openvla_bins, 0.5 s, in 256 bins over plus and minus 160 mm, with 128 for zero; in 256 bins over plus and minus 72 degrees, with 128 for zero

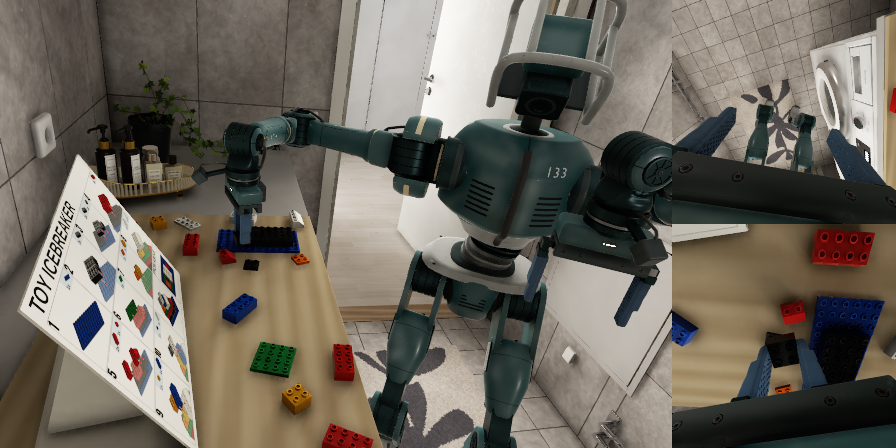R -201 21 956, -11 89 45, -45 -45 77, 30. L 333 110 620, -12 88 45, -94 -24 23, 110. Base. Camera 562, 12 -88 -45

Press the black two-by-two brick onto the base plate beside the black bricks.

94 115 187 125 151 140 51 128 128 128 128 128 128 255 128 128 128
